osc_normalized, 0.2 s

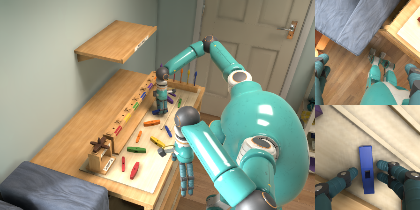R 425 -388 31, 0 1 -100, -44 90 1, 32, tips 0 -25 145, 12 23 147, -12 24 146. L 301 300 292, 0 0 -100, 34 -94 0, 126, tips 0 75 145, 12 -74 147, -12 -74 147. Base. Camera 334 991 1063, 6 -81 -59, -99 -11 4

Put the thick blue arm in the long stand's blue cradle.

[0.000, 0.000, 0.000, 0.000, 0.000, 0.000, 0.34, 0.000, 0.000, 0.000, 0.000, 0.000, 0.000, 0.000, 0.000, 0.000, 0.000, 0.000, 0.000, 0.000, 0.000, 0.000, -1.00, 0.000, 0.000, 0.000, 0.000, 0.000, 0.000, 0.000, 0.000, 0.000, 0.000, 0.000, 0.000]
